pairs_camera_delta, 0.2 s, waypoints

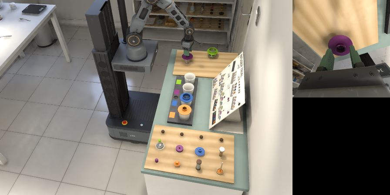R 298 -327 1852, 8 68 73, -45 67 -58, 45. Base. Camera 1268, -8 -68 -73

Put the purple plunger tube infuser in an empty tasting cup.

position x=+1 y=+4 z=+11 rotation rx=+0.3 ry=+0.0 rz=-0.1 | base forward=+0 left=+0 turn_left=+0.0
